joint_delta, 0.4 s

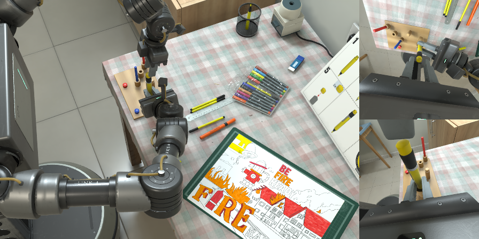R joints 90 15 -114 95 -8 17 77, 482 115 831, -17 85 -50, 98 20 0, 15. L joints 123 14 -115 98 -70 39 1, 490 119 948, -17 -2 -99, 15 -99 0, 26. Torso joints 601. Base. Camera 398 -760 2107, 10 51 -86, 98 -20 0

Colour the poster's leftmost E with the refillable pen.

R561511515531492510555485 L589477464460501601465500 B500500500
